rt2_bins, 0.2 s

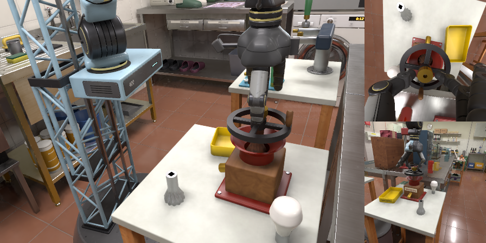R 619 -277 1068, 0 0 -100, 5 100 0, 45, tips 0 -35 176, 30 115 165, 0 33 178, -30 115 165. Camera 647 -838 1357, -31 81 -50, 95 31 -8

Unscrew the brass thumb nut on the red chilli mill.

0 127 128 129 128 128 60 179 128 128 128 128 130 127 128 127 129 128 130 127
